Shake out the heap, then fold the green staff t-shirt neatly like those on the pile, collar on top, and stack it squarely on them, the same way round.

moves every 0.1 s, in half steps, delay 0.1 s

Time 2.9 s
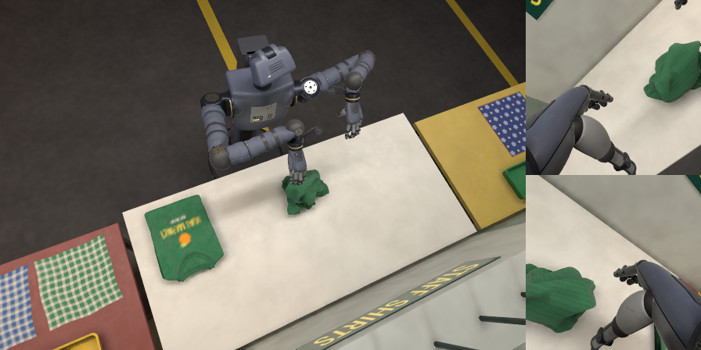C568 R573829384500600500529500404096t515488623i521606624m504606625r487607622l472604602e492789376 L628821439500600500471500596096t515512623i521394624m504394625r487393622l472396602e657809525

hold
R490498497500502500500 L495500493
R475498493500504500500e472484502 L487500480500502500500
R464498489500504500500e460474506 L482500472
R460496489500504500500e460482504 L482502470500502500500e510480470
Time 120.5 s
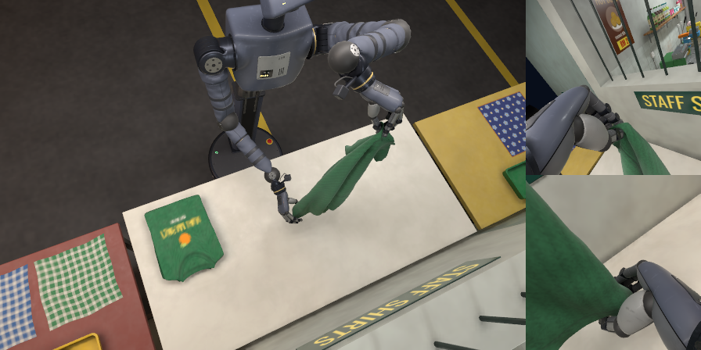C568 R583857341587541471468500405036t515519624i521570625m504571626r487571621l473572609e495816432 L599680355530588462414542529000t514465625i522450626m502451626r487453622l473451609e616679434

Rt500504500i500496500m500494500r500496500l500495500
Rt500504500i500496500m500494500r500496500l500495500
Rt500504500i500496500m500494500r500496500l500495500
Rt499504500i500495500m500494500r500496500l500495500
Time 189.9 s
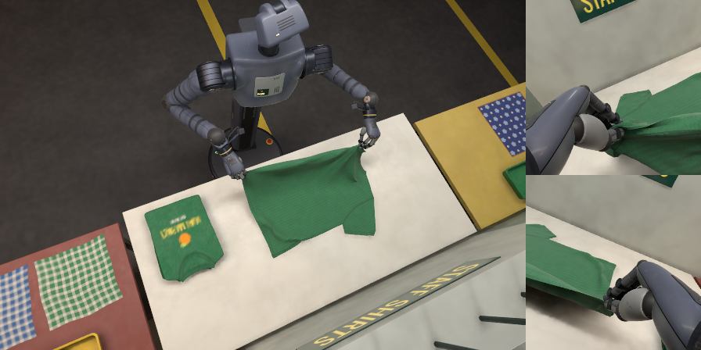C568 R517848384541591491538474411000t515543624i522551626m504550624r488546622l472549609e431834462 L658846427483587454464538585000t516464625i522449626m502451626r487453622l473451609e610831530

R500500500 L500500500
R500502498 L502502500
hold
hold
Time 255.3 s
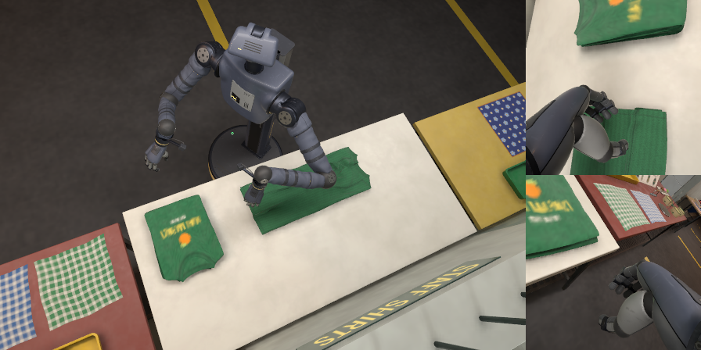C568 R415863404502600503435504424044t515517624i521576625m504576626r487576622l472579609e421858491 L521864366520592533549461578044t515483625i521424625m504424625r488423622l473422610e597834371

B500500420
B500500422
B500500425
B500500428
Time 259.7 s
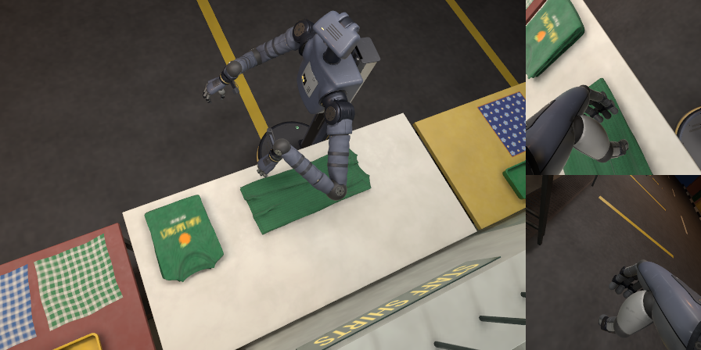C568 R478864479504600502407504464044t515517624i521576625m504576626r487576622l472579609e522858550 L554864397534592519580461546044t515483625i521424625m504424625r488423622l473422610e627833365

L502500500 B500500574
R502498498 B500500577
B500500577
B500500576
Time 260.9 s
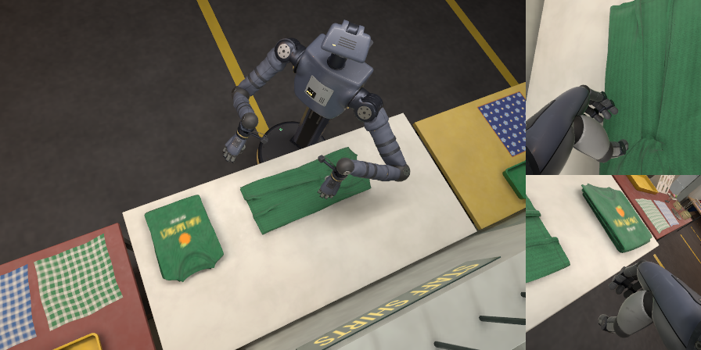C568 R509863409502600504440504420044t515517624i521576625m504576626r487576622l472579609e509858492 L618864380518592534543461581044t515483625i521424625m504424625r488423622l473422610e697833393

R496500503 L496500501
hold
hold
hold
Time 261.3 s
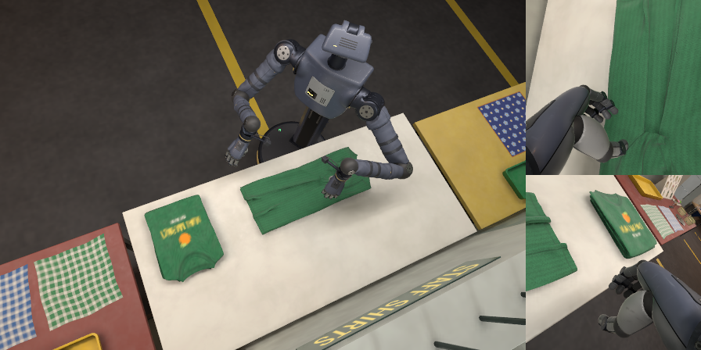C568 R510863408502600503442504419044t515517624i521576625m504576626r487576622l472579609e509858492 L619864380517592535542461582044t515483625i521424625m504424625r488423622l473422610e698833394

hold
R503500490500504500500 L480500485498506502500
R505500481500508500500 L457500470495514505500
R505502475500510500500 L448500463495516505500
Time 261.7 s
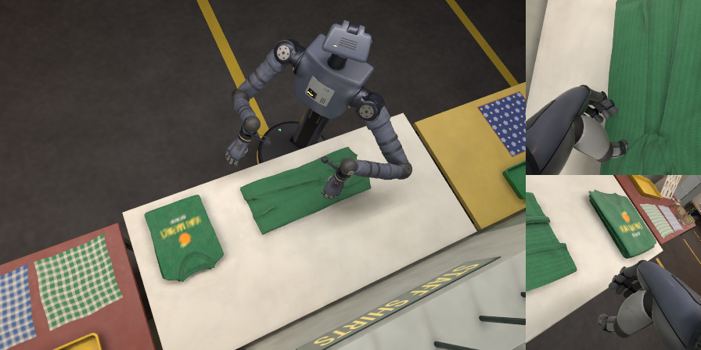C568 R511863406502600503440504420044t515517624i521576625m504576626r487576622l472579609e510858489 L616864378517593533545463581044t515483625i521424625m504424625r488423622l473422610e693836392

R507502475498510500500 L450502463495516505500
R507502477498510502500 L451502466495516507500
R507504479500510502500 L451502468493516507500
R505504479500510500500 L451502466493516505500
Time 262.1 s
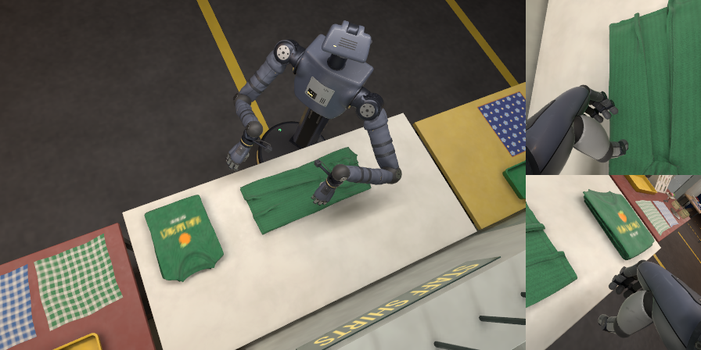C568 R512864401501600503434503425044t515517624i521576625m504576626r487576622l472579609e512858484 L605864370517595527556468576044t515483625i521424625m504424625r488423622l473422610e683840388

R505506479500510500500 L451502465495516505500
R507506479498510500500 L451502466495516507500
R507506479498510500500 L453504468493516507500
R507506479500510500500e505492481 L453504468493516507500
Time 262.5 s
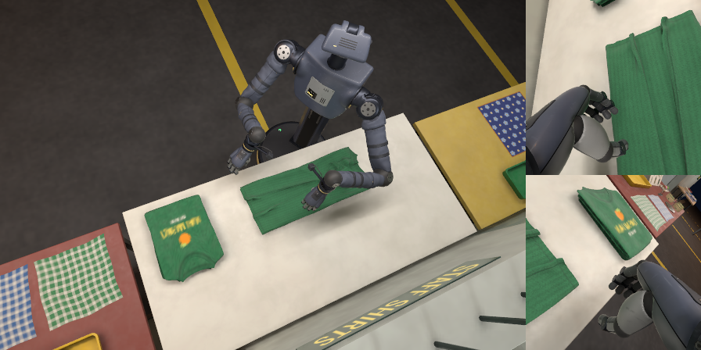C568 R513866395502600502428503431044t515517624i521576625m504576626r487576622l472579609e515857480 L592865361517597520568474569044t515483625i521424625m504424625r488423622l473422610e674841385

R505508479500510500500e499488482 L453504468493516507500
R505508479498510500500e500488484 L451504466493514505500
R505508479498508500500e500488484 L451506468495514505500
R505508479500508500500e501488482 L451504468495516507500
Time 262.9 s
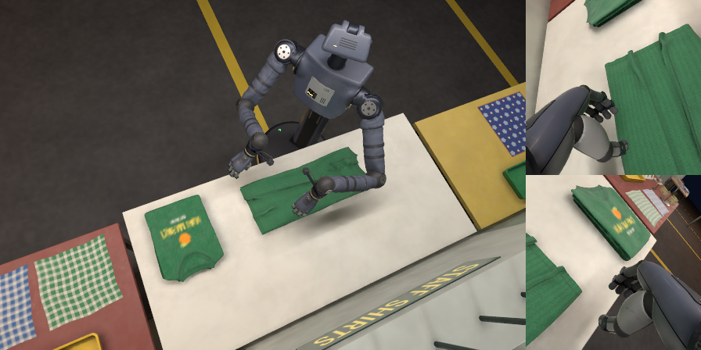C568 R515867391502600501423502437044t515517624i521576625m504576626r487576622l472579609e515855476 L581866354515598514577479561044t515483625i521424625m504424625r488423622l473422610e665842383

R507508481500510500500e501488482 L453504468493516507500
R507508481498510500500e501488482 L453506470493516507500
R505508479498510502500e503488481 L453506468495516507500
R505510479500510500500e509490481 L451506468495516505500
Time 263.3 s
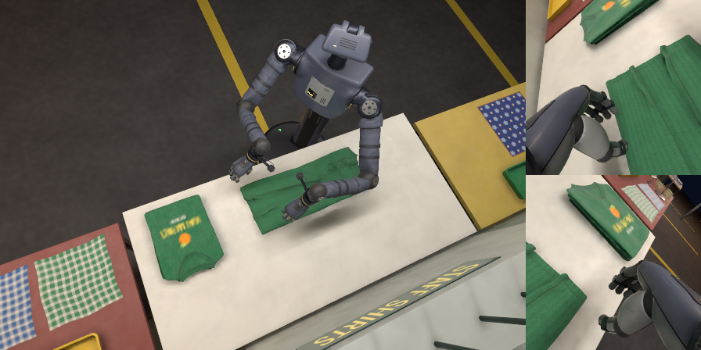C568 R516869387502600501419502442044t515517624i521576625m504576626r487576622l472579609e516852472 L572867348512599509584485553044t515483625i521424625m504424625r488423622l473422610e656841381

R507510479500510500500 L451508470493516505500
R505512479500508500500 L451508470495514507500
R507514477500508500500 L451508468497514506500
R507518479500508500500 L447510467497514506500
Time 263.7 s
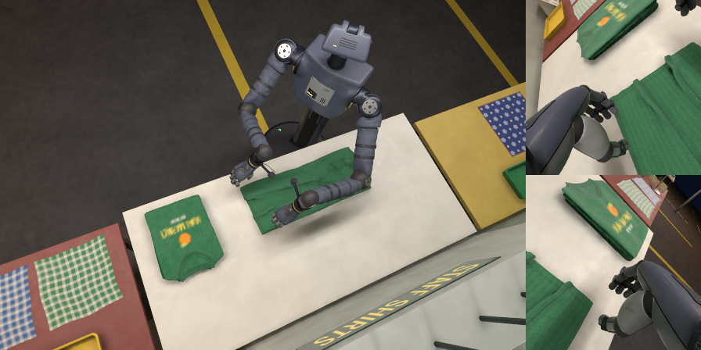C568 R517872382502600501415502448044t515517624i521576625m504576626r487576622l472579609e519851467 L561869341509599505590490543044t515483625i521424625m504424625r488423622l473422610e646840380

R505520479498508500500 L447514465497514506500
R504520483498508500500 L449518467497514506500
R505518489500508500500 L451520470497514506500
R503520494500506500500 L458522476495514507500
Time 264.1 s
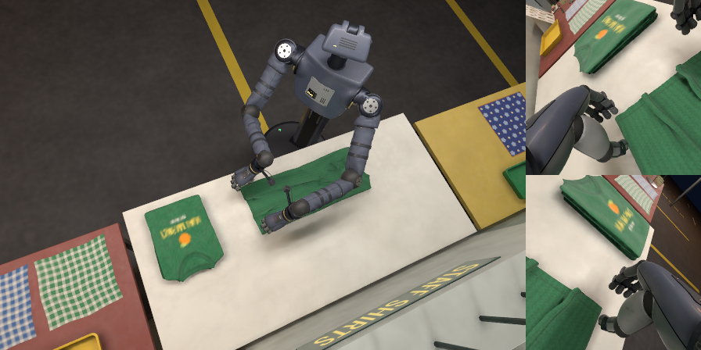C568 R518876377502600501412502453044t515517624i521576625m504576626r487576622l472579609e523851465 L549873333505600503594494532044t515483625i521424625m504424625r488423622l473422610e634837380

R503524494 L465526481497512506500
R503526495500502502500 L472538486499508504500
R502524498 L477548491498504502500
R500516500 L487532496
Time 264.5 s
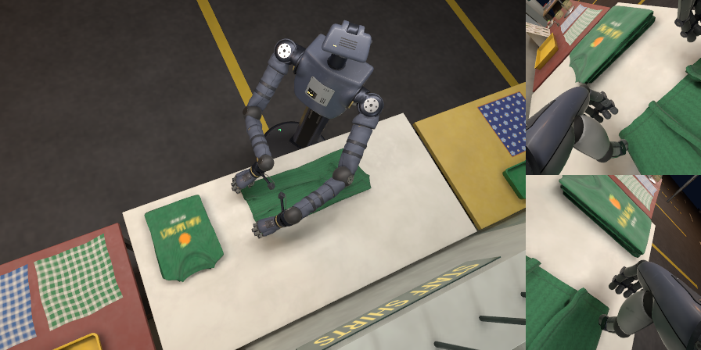C568 R519881376501600501410501456044t515517624i521576625m504576626r487576622l472579609e525852464 L541880329502600501597498525044t515483625i521424625m504424625r488423622l473422610e625835382

L496510499
R500500500498502500500
hold
R500500500500500500500
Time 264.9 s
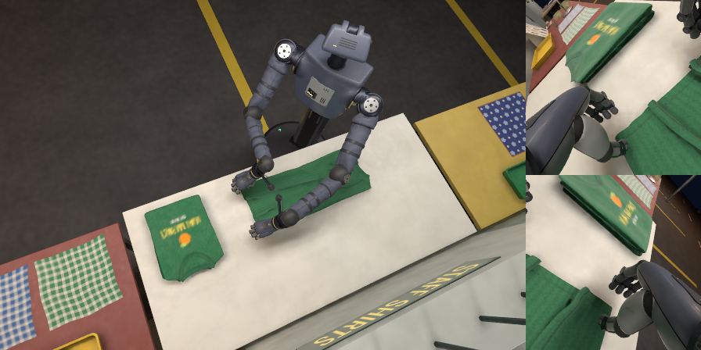C568 R519883376501600500410501456044t515517624i521576625m504576626r487576622l472579609e525852465 L540883329501600500597499525044t515483625i521424625m504424625r488423622l473422610e624836383

hold
hold
R500498502
L502500500
hold
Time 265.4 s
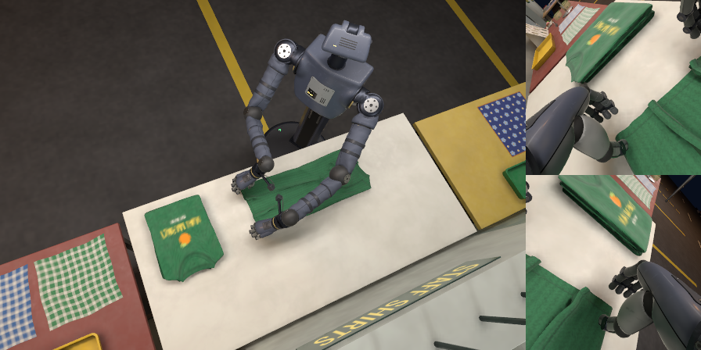C568 R519883376501600500410501456044t515517624i521576625m504576626r487576622l472579609e525852465 L540883329501600500597499525044t515483625i521424625m504424625r488423622l473422610e624836383

R500500500
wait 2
R502512500 L502510502500502498500
R502524500502500498500 L504522501
R502530500 L503530504502500498500
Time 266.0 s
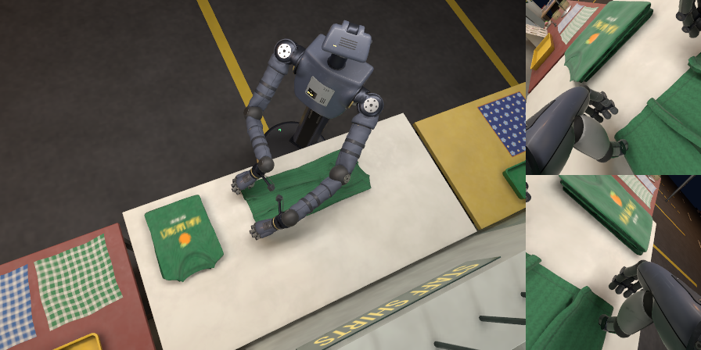C568 R519886376502600501410502456044t515517624i521576625m504576626r487576622l472579609e525853465 L541886329502600500597498524044t515483625i521424625m504424625r488423622l473422610e624836383

R502528500502500498500 L503526504502500498500
R502516502 L503516504500500498500
R500504500
R500500500
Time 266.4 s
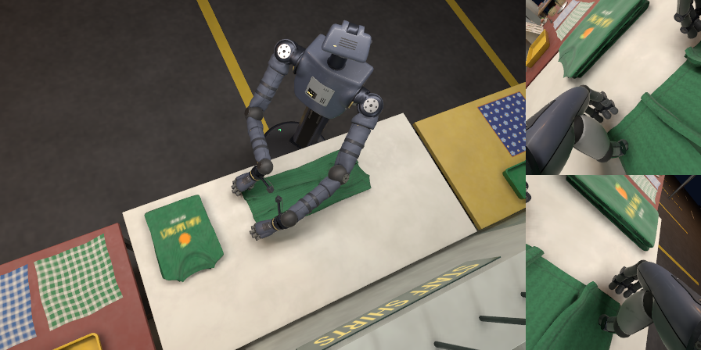C568 R519889376503600502410503456044t515517624i521576625m504576626r487576622l472579609e526854465 L541889329503600501597496524044t515483625i521424625m504424625r488423622l473422610e624837384

hold
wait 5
R500502500 L500502500
R500504500 L500504500
R502506500 L500504500
